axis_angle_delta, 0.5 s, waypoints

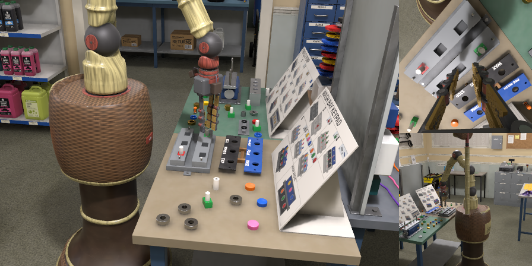R 451 -86 928, 0 0 -100, 55 84 0, 30. Base. Camera 736 -1305 1498, -22 87 -43, 97 26 2

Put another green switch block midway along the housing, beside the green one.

position: 5.2 -19.9 -1.0; rotation: -0.03 -0.01 1.00 9.5
base: 0.0 0.0 0.0
